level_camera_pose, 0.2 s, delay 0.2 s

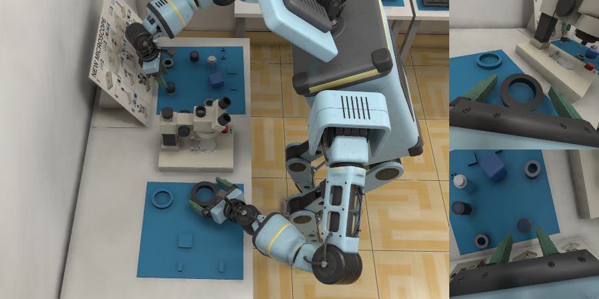R -198 1501 1275, 31 95 -1, -2 0 -100, 49. L -48 1547 854, -64 40 65, 72 0 70, 106. Base. Camera 1585, 1 84 55, 100 -1 0
R451875569531595499498500400049 L488887463436540565572500570106 B500500500

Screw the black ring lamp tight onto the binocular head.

L488891464436541565571500570106
